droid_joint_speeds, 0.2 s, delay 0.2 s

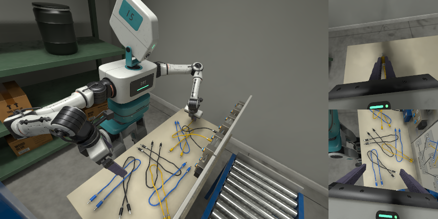R joints 80 87 -51 101 116 -104 -50, 374 -400 249, 12 38 -92, 96 -30 0, 128. L joints 102 43 -124 112 76 -94 159, 411 344 18, 0 54 -84, 100 0 0, 13. Torso joints 370. Base. Camera 672 -615 764, -40 70 -59, 81 58 14

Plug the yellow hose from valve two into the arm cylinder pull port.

[0.00, 0.00, 0.00, 0.00, 0.00, 0.00, 0.00, 0.00, 0.10, 0.04, 0.06, 0.05, 0.08, -0.09, -0.05, 1.00, 0.000, 0.000, 0.000, 0.00]
